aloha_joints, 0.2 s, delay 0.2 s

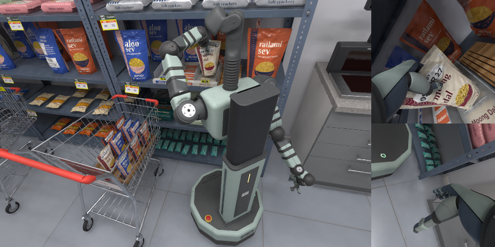R joints -16 12 8 44 17 84 28, -214 -355 447, -19 -13 -97, 94 -30 -15, 81, tips 13 -10 103, 18 89 104, 3 90 105, -11 90 102. L joints 134 0 77 78 48 -7 -35, 526 -155 1101, 20 -16 -97, -76 60 -26, 5, tips 13 -30 104, 18 -49 105, 4 -47 105, -10 -43 103. Torso joints 639. Base. Camera -583 460 1631, 70 -26 -67, -41 -91 -8
[2.331, -0.006, 1.343, 1.363, 0.835, -0.116, -0.614, 0.07, 0.013, -0.030, 0.104, 0.018, -0.049, 0.105, 0.004, -0.047, 0.105, -0.010, -0.043, 0.103, -0.285, 0.214, 0.146, 0.760, 0.294, 1.468, 0.495, 1.00, 0.013, -0.010, 0.103, 0.018, 0.089, 0.104, 0.003, 0.090, 0.105, -0.011, 0.090, 0.102, 0.639, 0.000, 0.000, 0.000]

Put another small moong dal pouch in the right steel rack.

[2.323, 0.000, 1.337, 1.356, 0.818, -0.128, -0.639, 0.02, 0.013, -0.033, 0.103, 0.018, -0.048, 0.105, 0.004, -0.047, 0.105, -0.010, -0.043, 0.102, -0.285, 0.214, 0.146, 0.760, 0.294, 1.468, 0.495, 1.00, 0.013, -0.010, 0.103, 0.018, 0.089, 0.104, 0.003, 0.090, 0.105, -0.011, 0.090, 0.102, 0.639, 0.000, 0.000, 0.000]
